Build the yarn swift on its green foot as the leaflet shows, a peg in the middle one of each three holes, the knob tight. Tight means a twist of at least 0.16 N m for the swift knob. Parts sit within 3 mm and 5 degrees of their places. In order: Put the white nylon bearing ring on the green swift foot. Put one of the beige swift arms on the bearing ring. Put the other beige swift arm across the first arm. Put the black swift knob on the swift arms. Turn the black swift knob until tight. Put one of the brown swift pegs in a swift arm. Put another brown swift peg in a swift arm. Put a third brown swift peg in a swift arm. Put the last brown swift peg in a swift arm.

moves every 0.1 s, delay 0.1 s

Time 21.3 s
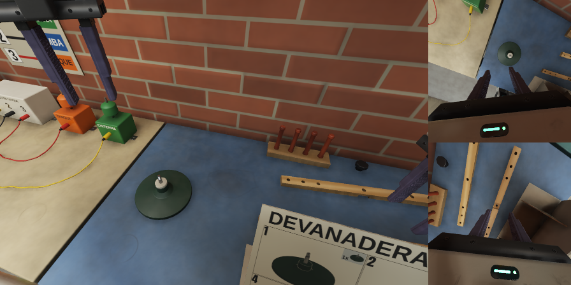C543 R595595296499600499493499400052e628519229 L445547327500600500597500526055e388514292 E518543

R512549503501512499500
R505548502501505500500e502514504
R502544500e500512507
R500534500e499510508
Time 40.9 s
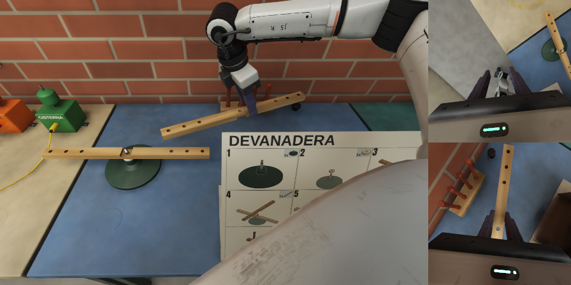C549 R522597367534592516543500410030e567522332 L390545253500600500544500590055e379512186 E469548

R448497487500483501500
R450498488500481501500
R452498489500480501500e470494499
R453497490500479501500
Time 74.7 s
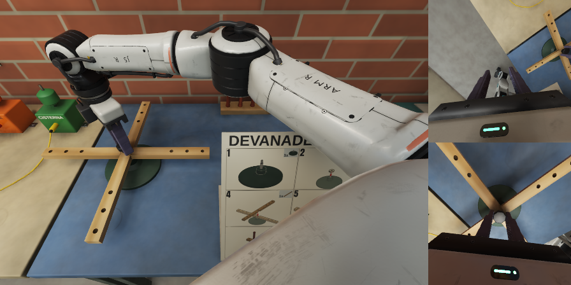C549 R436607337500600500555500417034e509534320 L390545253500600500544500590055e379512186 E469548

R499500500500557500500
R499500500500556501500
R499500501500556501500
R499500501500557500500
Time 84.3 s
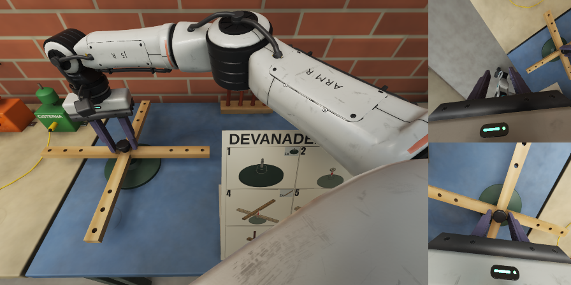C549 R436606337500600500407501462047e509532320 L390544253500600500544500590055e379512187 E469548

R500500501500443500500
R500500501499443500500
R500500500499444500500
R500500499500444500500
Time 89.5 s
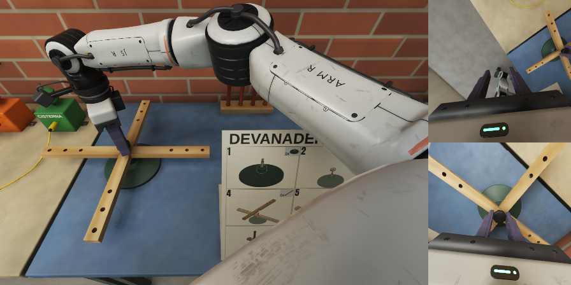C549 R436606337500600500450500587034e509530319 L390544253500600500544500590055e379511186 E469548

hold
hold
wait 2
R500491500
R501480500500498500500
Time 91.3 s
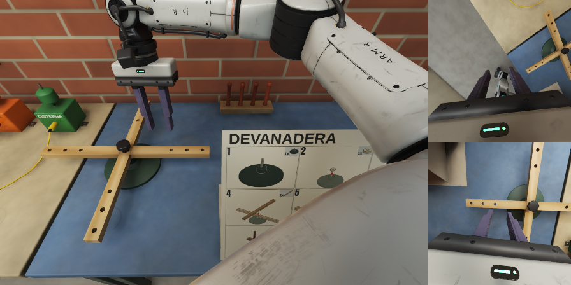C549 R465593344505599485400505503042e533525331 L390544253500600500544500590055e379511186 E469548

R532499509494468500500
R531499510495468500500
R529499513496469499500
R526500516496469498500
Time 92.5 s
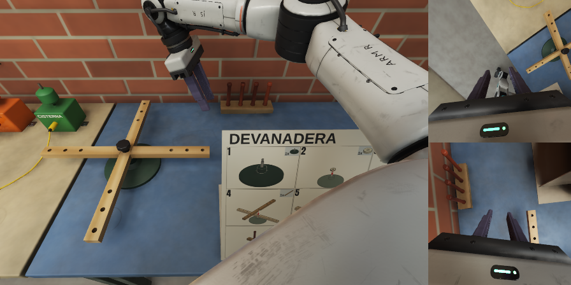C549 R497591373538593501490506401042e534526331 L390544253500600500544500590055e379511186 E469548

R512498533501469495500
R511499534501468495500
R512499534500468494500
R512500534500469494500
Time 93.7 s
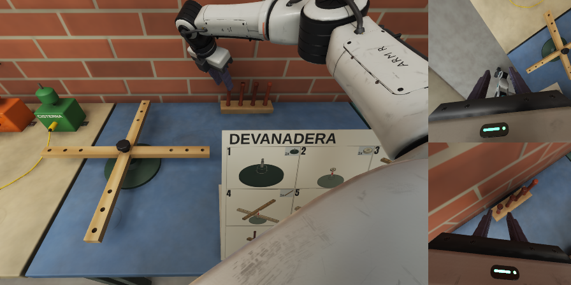C549 R509596404534586537574499432042e544528334 L390544253500600500544500590055e379511186 E469548

hold
R503509504500500501500
R506519509
R509525511
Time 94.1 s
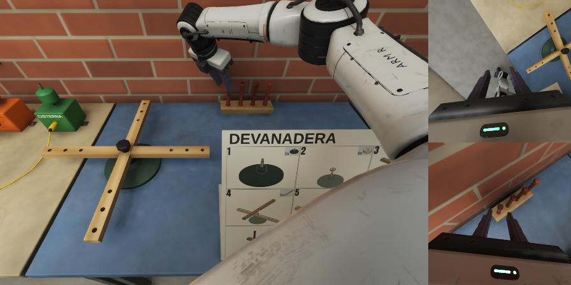C549 R510600406534587537574500432042e545530334 L390544253500600500544500590055e379511186 E469548

R509526512
R509523511
R508519508
R504511504
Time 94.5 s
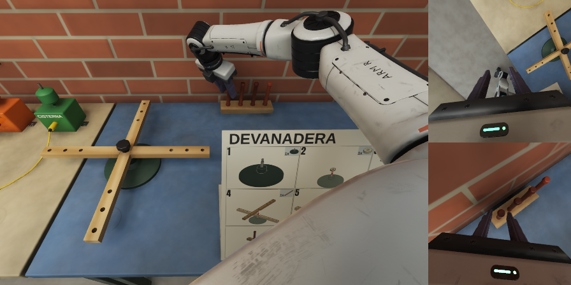C549 R514610410534587537574500432042e544536334 L390544253500600500544500590055e379511186 E469548

hold
R500500500
R500500500500499500460
R500500500500500500460
R500500500500500500460
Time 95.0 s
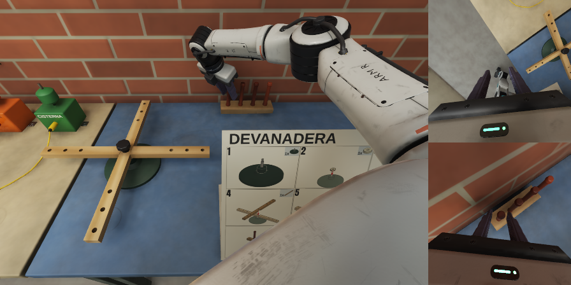C549 R514611411533587537574500433042e544537334 L390544253500600500544500590055e379511186 E469548

hold
R500500500500500500460
hold
hold
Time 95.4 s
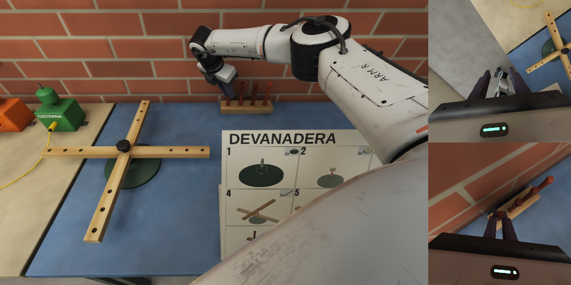C549 R514611411533587537574500433014e544537334 L390544253500600500544500590055e379511186 E469548

hold
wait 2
R500491500
R500483500
R500478500
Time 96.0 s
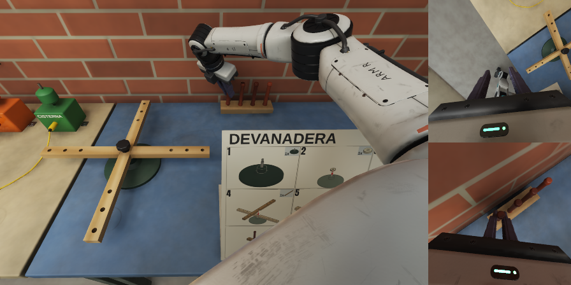C549 R514608411533587537574500433014e544535334 L390544253500600500544500590055e379511186 E469548

R499477499500499500500
R491476494500496500500e504483499
R479478488500491500500
R466483482500486500500
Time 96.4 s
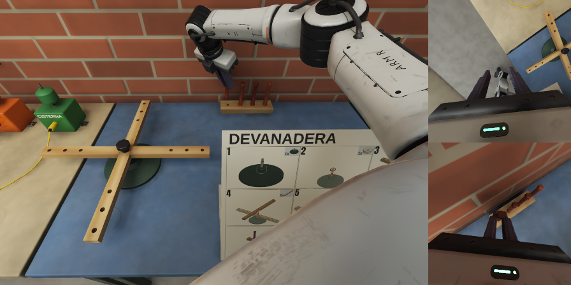C549 R509598408530587540579501438014e546528334 L390544253500600500544500590055e379511186 E469548

R455490476500482500500
R451493474500479500500
R451494473500479500500
R451494473500479500500
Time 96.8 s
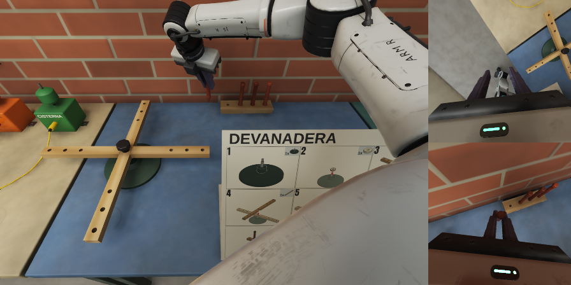C549 R489594397518586547593501464014e545524333 L390544253500600500544500590055e379511186 E469548

R450494473499479500500
R450494473499479500500
R450494473500479500500
R451493472500479500500
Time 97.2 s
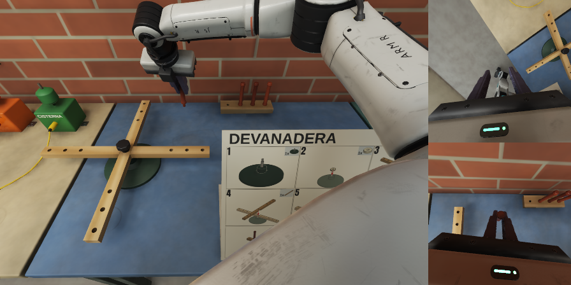C549 R468591385503586550600500495014e538522332 L390544253500600500544500590055e379511186 E469548

R450493472500479501500
R450494472500480501500
R450494471500479500500
R451494471500479500500
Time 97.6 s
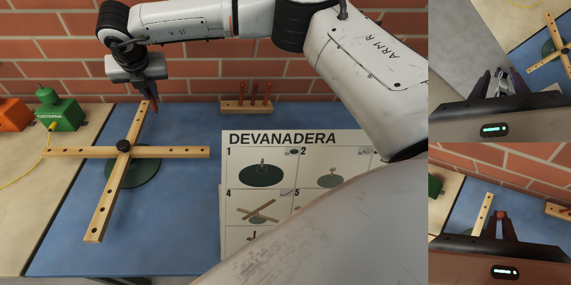C549 R449589373489586549597500522014e531522330 L390544253500600500544500590055e379511186 E469548

R451494471500479501500
R451494471500479500500
R451493471500479500500
R451493471500479501500
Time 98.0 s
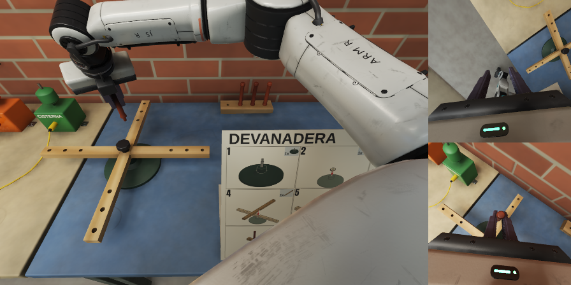C549 R427586360474587543585500552014e521522325 L390544253500600500544500590055e379511186 E469548

R451493470500479501500
R451494470500479501500
R452495470500480500500
R455499472501481500500
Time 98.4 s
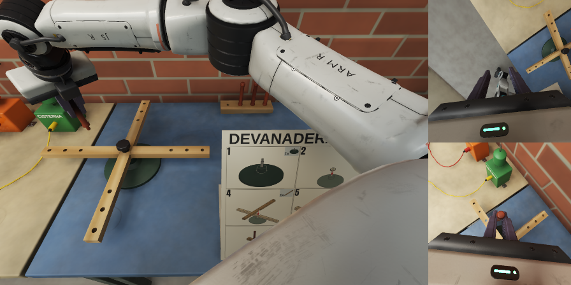C549 R403583345461587530562500578014e504526315 L390544253500600500544500590055e379511186 E469548

R460506475501482501500
R473513483501488501500
R486515492500494501500
R495510498
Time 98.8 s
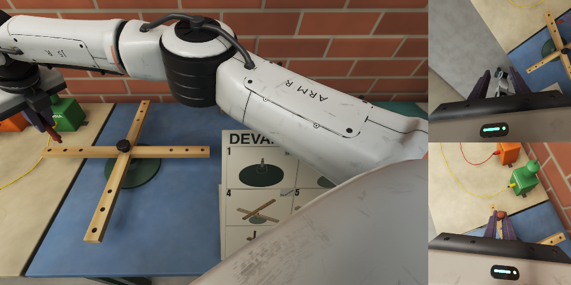C549 R392587337456587523547500588014e495530307 L390544253500600500544500590055e379511186 E469548

hold
hold
hold
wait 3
R500507501
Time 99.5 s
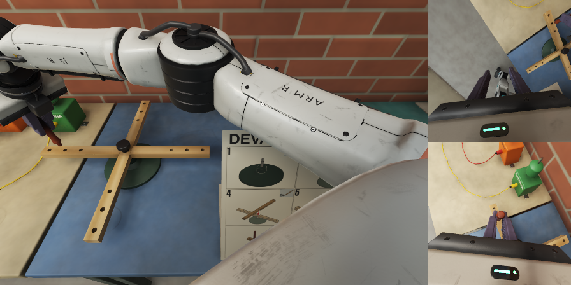C549 R391588337455586523546500589014e495532306 L390544253500600500544500590055e379511186 E469548

R500513502
R499513501
R500510500
R500509499
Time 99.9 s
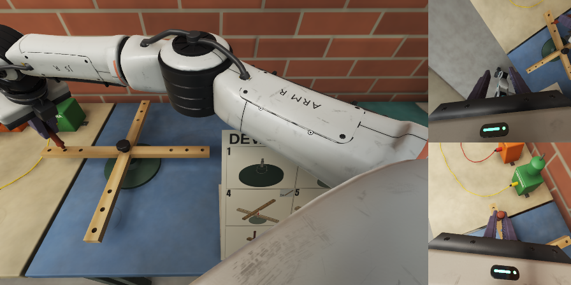C549 R391593338455586523546500589014e495534306 L390544253500600500544500590055e379511186 E469548

R500508500
R500509501
R500510500
hold
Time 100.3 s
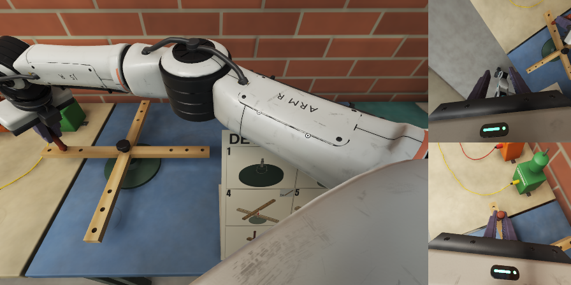C549 R391597338455586523546500589014e494536306 L390544253500600500544500590055e379511186 E469548

R500502500
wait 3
R500500500500500500529
hold
hold
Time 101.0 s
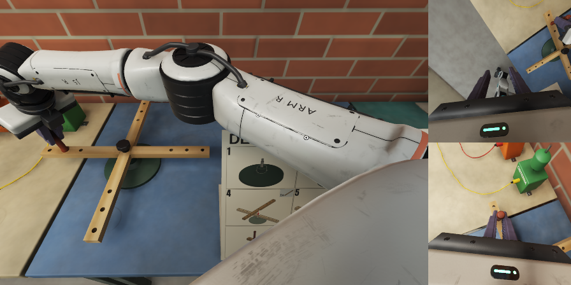C549 R391598338455586523546500589014e494537306 L390544253500600500544500590055e379511186 E469548

hold
hold
hold
hold
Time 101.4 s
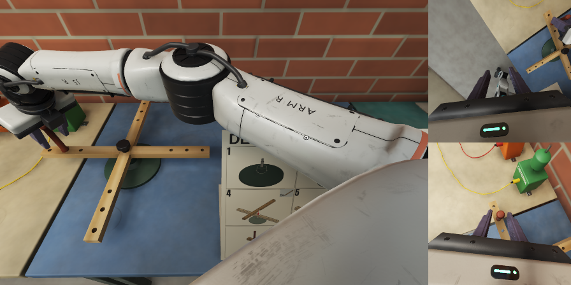C549 R391598338455586523546500589043e494537306 L390544253500600500544500590055e379511186 E469548

hold
R504491498
R510481495
R516470492
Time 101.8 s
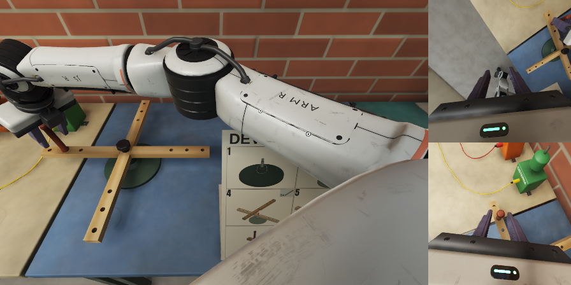C549 R393594337455586523546500589043e497534310 L390544253500600500544500590055e379511186 E469548

R520464491500500500500
R529467497500501500500
R538476505500503499500
R545489516499505499500e541485524
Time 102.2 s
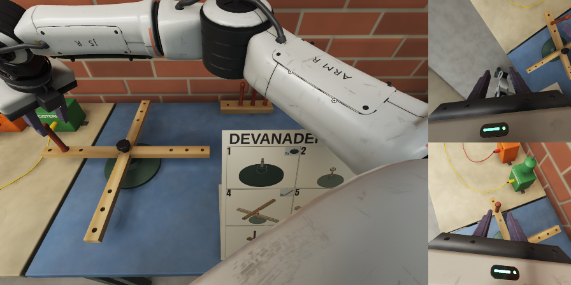C549 R405580336455586525548499588043e510523320 L390544253500600500544500590055e379511186 E469548

R548500523499505499500e543490523
R549505526499506500500
R549505526499506500500
R548505526500506499500
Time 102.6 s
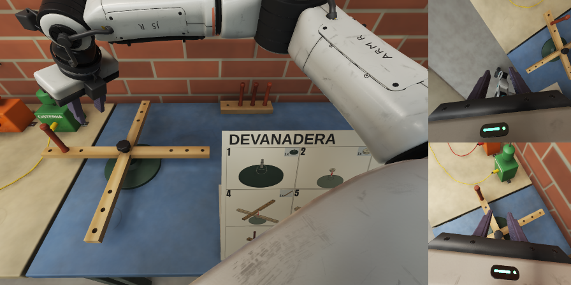C549 R426581347457586528555500583043e530521329 L390545253500600500544500590055e379511186 E469548

R548505526500506499500
R548505527500506499500
R548505527499507499500
R548505526499509499500
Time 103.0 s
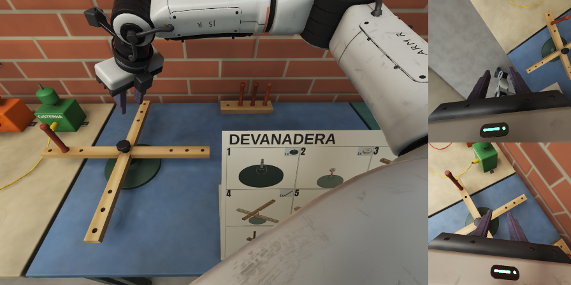C549 R447583358460586532563500578043e548522333 L390545253500600500544500590055e379511186 E469548

R549505526500511499500
R549504527500514499500
R549504527500517500500e531500497
R549505527500520500500e527499496
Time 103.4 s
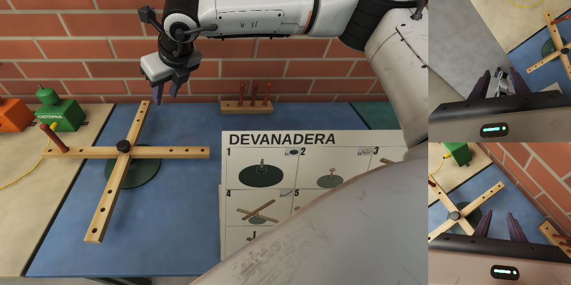C549 R468585370468586540578500563043e564523333 L390544253500600500544500590055e379511186 E469548

R550505527500522500500e523501496
R550504526500523499500e520501496
R551504526500524499500e517501496
R551505526500524500500e516502496
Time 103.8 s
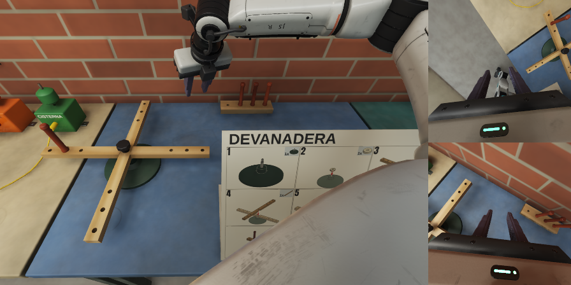C549 R490587382483586548595500533043e574523331 L390544253500600500544500590055e379511186 E469548

R551505527500524500500
R551505526500524500500
R549506525500524499500
R545510525500521499500
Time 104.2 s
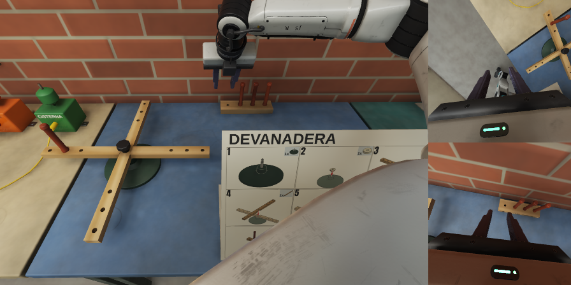C549 R512589394501586550600500497043e580525330 L390544253500600500544500590055e379511186 E469548

R538514524500517500500
R525515519500511500500
R513515513500505500500
R504509507
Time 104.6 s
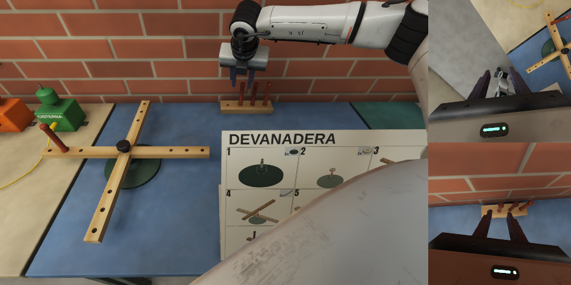C549 R524596402510587549598500479043e580528330 L390544253500600500544500590055e379511186 E469548

hold
hold
hold
hold
R501509505500501499500
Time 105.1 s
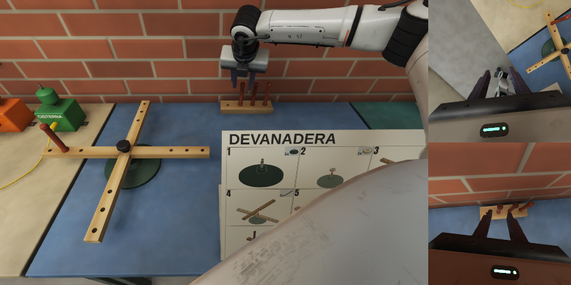C549 R524596403510586549598500479043e580529330 L390544253500600500544500590055e379511186 E469548

R502519511
R502525514
R503526515
R503523513
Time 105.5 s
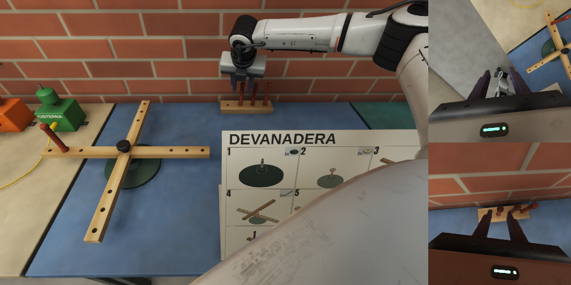C549 R525605407512587549598499478043e576533332 L390544253500600500544500590055e379511186 E469548

R503519511
R501511506
hold
R500499500
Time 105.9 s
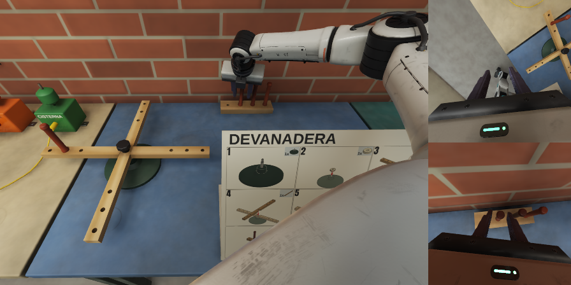C549 R526612411512587549598499478043e574535332 L390544253500600500544500590055e379511186 E469548

R500499500500500500460
R500500500500500500460
R500500500500500500460
R500500500500500500470
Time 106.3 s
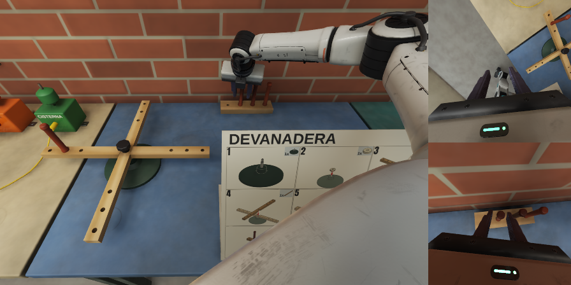C549 R526611411511586549598499478019e575535332 L390544253500600500544500590055e379511186 E469548

hold
hold
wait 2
R500492500
R500484500e503490498
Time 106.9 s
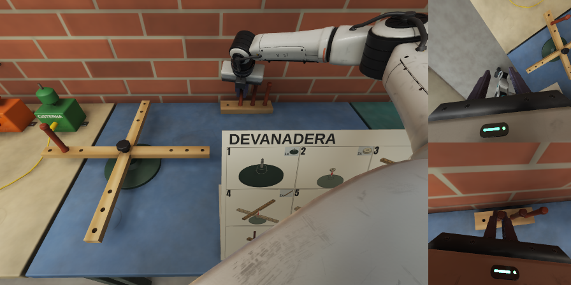C549 R526610411512586549598499478014e575535332 L390544253500600500544500590055e379511186 E469548

R500479500
R499478500
R493477498
R484476495
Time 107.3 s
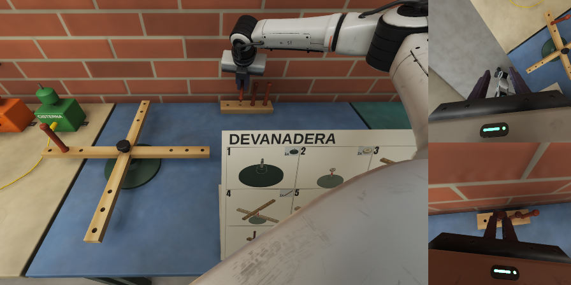C549 R524601411511586549598500478014e575530332 L390544253500600500544500590055e379511186 E469548

R469481490500499500500
R457488487
R451492485500498500500
R450492485
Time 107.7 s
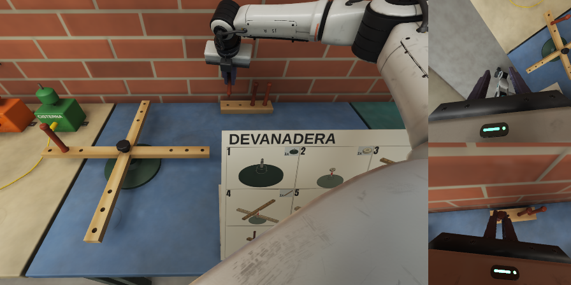C549 R508594406510586549598500480014e565527333 L390544253500600500544500590055e379511186 E469548

R451491485500498500500
R451492485500498500500
R451492485500497500500
R450492485500496500500
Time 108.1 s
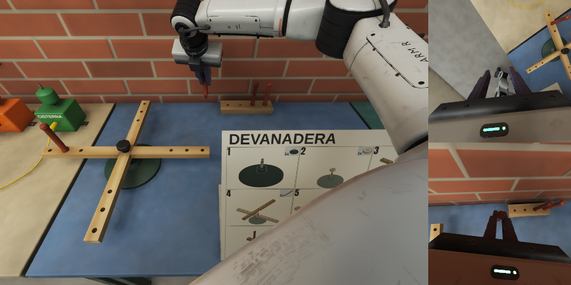C549 R486591399509587549599499483014e548526334 L390544253500600500544500590055e379511186 E469548

R450491486500495501500
R451491486501495501500
R451491485501494500500
R450492485500493500500
